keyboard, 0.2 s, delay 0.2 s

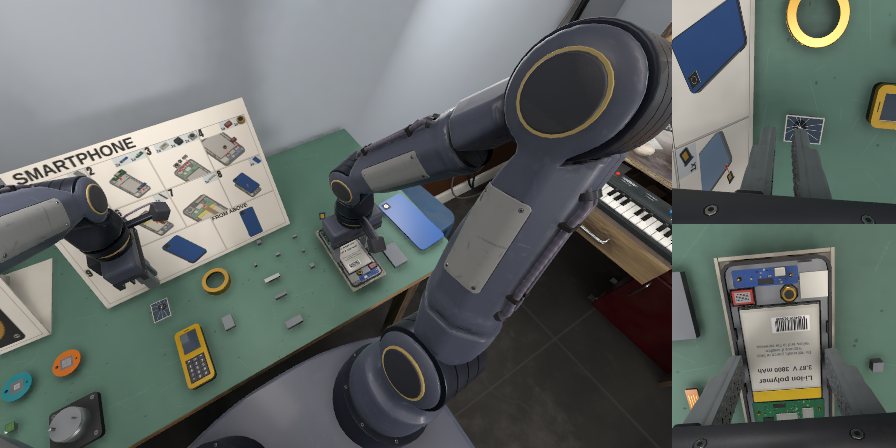R 32 595 355, 0 100 0, -87 0 -50, 63. L -355 551 265, 1 100 1, 50 0 -87, 12. Base. Camera 638, 0 82 58, 100 0 0

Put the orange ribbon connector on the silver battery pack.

R> r7
